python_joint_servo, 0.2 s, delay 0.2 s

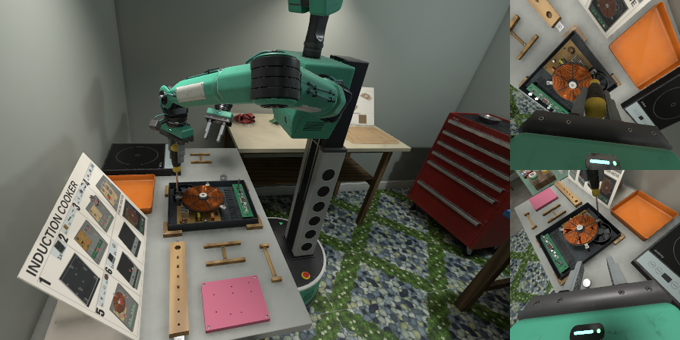R joints 68 38 -86 136 42 -60 42, 427 16 198, 34 61 -71, 87 -49 0, 45. L joints 112 41 -122 106 102 -69 99, 570 211 214, 1 -1 -100, 65 -76 2, 29. Torso joints 681. Base. Camera 561 1035 661, -27 -82 -50, -96 24 12
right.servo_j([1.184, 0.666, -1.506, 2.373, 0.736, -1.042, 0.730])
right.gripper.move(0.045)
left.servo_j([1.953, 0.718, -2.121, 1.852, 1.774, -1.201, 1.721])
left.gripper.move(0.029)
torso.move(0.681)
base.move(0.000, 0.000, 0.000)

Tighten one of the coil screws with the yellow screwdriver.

right.servo_j([1.184, 0.666, -1.506, 2.371, 0.735, -1.041, 0.729])
left.servo_j([1.969, 0.699, -2.160, 1.855, 1.769, -1.171, 2.228])
left.gripper.move(0.000)
